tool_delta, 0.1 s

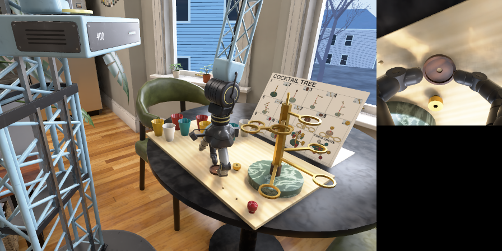R 101 488 720, 0 100 0, -18 0 98, 46, tips 0 -37 157, 30 125 157, 0 32 160, -30 125 157. Base. Camera 513, 0 41 91, 100 1 0

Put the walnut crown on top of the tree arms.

R500500500500500500493t500503500i500499500m500495500r500500500 B500500500
